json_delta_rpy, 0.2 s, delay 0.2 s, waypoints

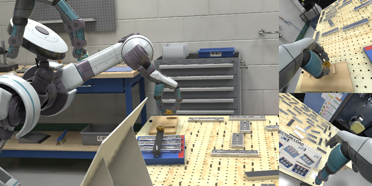R 560 -809 444, 0 0 -100, 100 0 0, 119, tips 21 -14 152, 30 130 154, 6 130 155. L 639 155 91, 0 0 -100, -92 -39 0, 20, tips 21 -37 153, 34 -79 155, 9 -75 154. Camera 944 -1650 521, -22 96 -19, 97 22 -6

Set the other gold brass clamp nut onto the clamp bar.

{"right": {"position": {"x": 1.0, "y": -1.0, "z": -0.8}, "rotation": {"roll": 0.1, "pitch": 0.0, "yaw": -0.5}, "thumb": {"thumb_x": -0.1, "thumb_y": 0.1, "thumb_z": 0.0}, "index": {"index_x": 0.0, "index_y": -0.1, "index_z": 0.0}, "middle": {"middle_x": 0.0, "middle_y": -0.1, "middle_z": 0.0}}, "left": {"position": {"x": 2.4, "y": -54.0, "z": 11.2}, "rotation": {"roll": 0.2, "pitch": 0.2, "yaw": -0.2}, "grip": 0.04, "thumb": {"thumb_x": 3.0, "thumb_y": -22.1, "thumb_z": -6.5}, "index": {"index_x": -1.8, "index_y": 12.2, "index_z": -3.7}, "middle": {"middle_x": -0.7, "middle_y": 8.3, "middle_z": -3.8}}}
